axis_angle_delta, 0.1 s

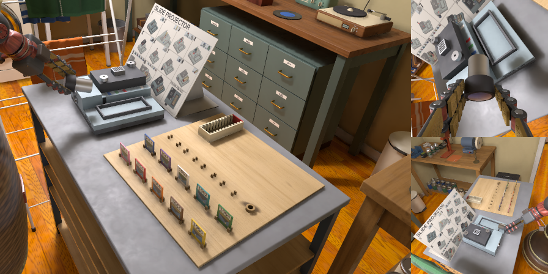R 363 423 155, 57 35 -75, -27 -77 -57, 50. Base. Camera 226 -590 671, 44 69 -58, 87 -48 10

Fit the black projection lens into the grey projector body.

position: -3.2 4.7 -0.4; rotation: 0.10 -0.82 0.56 13.4; gripper: 4.0
base: 0.0 0.0 0.0
